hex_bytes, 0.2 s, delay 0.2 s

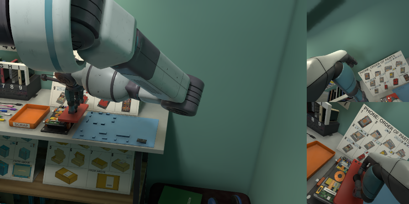R -283 646 1255, 0 100 0, 11 0 99, 10, tips 24 36 133, 26 78 135, 9 56 79. L -343 198 1368, 0 100 0, -2 0 -100, 119, tips 22 14 152, 30 -130 154, 6 -130 154. Camera 707, 3 42 91, 100 -7 0

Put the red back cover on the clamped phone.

8CA7F582C800800800FFF800800800800800800800800800801801800800800800000800800800800800800800800800
